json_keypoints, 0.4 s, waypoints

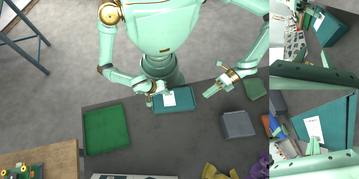R 404 -49 79, 7 64 -77, -10 -76 -64, 0. L 482 121 138, 29 -84 -45, -14 43 -89, 50. Base. Camera 737 -170 941, -42 -5 -91, 18 97 -14
{"right": {"points": [395.9, -125.2, 171.5, 405.1, -41.4, 85.6, 403.2, -56.6, 72.8]}, "left": {"points": [446.8, 222.1, 192.3, 476.9, 136.2, 106.6, 486.4, 105.8, 169.2]}, "base": [0.0, 0.0, 0.000]}

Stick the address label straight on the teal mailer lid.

{"right": {"points": [451.8, -131.3, 171.7, 461.1, -45.7, 87.1, 458.7, -64.7, 71.3]}, "base": [0.3, -0.4, 0.000]}
